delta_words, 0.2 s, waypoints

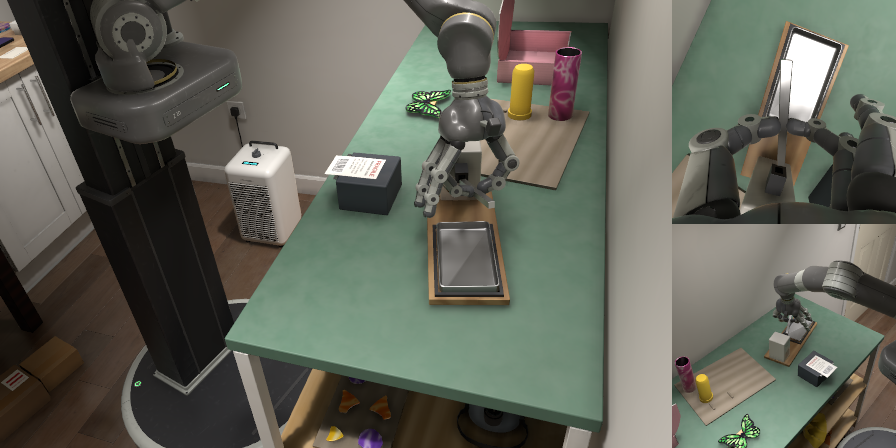R 188 634 889, 3 95 -30, -99 -2 -16, 6, tips 0 -16 157, 30 95 176, 0 13 160, -30 95 176. Base. Camera 750, -6 60 79, 99 10 0

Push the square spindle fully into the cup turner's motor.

R down 1 away 4 tipaway 0 close 6t500509495m500487492r500501499 B500500500
